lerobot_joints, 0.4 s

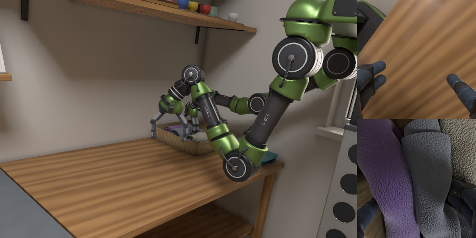R joints 0 47 43 -13 -45 -166, 820 -252 54, 11 -7 -99, -98 17 -12, 96, tips 0 -57 146, 12 56 147, -12 56 147. L joints 7 11 133 -21 -110 -163, 462 307 193, -7 0 -100, 79 61 -5, 92, tips 0 55 146, 12 -54 147, -12 -54 147. Torso joints 588. Base. Camera -292 1150 533, 63 -74 -23, -73 -67 13
{"right_j1.pos": 0.2, "right_j2.pos": 47.3, "right_j3.pos": 43.1, "right_j4.pos": -13.4, "right_j5.pos": -44.9, "right_j6.pos": -165.7, "right_grip.pos": 76, "right_thumb_x.pos": 0.0, "right_thumb_y.pos": -57.1, "right_thumb_z.pos": 146.1, "right_index_x.pos": 11.5, "right_index_y.pos": 55.5, "right_index_z.pos": 147.4, "right_middle_x.pos": -11.5, "right_middle_y.pos": 55.8, "right_middle_z.pos": 146.9, "left_j1.pos": 7.2, "left_j2.pos": 10.6, "left_j3.pos": 132.9, "left_j4.pos": -20.8, "left_j5.pos": -110.0, "left_j6.pos": -163.4, "left_grip.pos": 73, "left_thumb_x.pos": 0.0, "left_thumb_y.pos": 55.0, "left_thumb_z.pos": 145.7, "left_index_x.pos": 11.5, "left_index_y.pos": -53.6, "left_index_z.pos": 146.9, "left_middle_x.pos": -11.5, "left_middle_y.pos": -53.6, "left_middle_z.pos": 146.9, "t1.pos": 587.9, "forward.pos": 0.0, "left.pos": 0.0, "turn_left.pos": 0.0}

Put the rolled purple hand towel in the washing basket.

{"right_j1.pos": 0.2, "right_j2.pos": 47.2, "right_j3.pos": 44.5, "right_j4.pos": -13.2, "right_j5.pos": -47.5, "right_j6.pos": -165.6, "right_grip.pos": 93, "right_thumb_x.pos": 0.0, "right_thumb_y.pos": -69.0, "right_thumb_z.pos": 145.5, "right_index_x.pos": 11.5, "right_index_y.pos": 68.4, "right_index_z.pos": 146.8, "right_middle_x.pos": -11.5, "right_middle_y.pos": 68.6, "right_middle_z.pos": 146.3, "left_j1.pos": 7.2, "left_j2.pos": 10.6, "left_j3.pos": 132.9, "left_j4.pos": -20.8, "left_j5.pos": -110.0, "left_j6.pos": -163.4, "left_grip.pos": 73, "left_thumb_x.pos": 0.0, "left_thumb_y.pos": 55.7, "left_thumb_z.pos": 145.6, "left_index_x.pos": 11.5, "left_index_y.pos": -53.9, "left_index_z.pos": 146.9, "left_middle_x.pos": -11.5, "left_middle_y.pos": -53.9, "left_middle_z.pos": 146.8, "t1.pos": 587.9, "forward.pos": 0.0, "left.pos": -0.2, "turn_left.pos": 0.0}
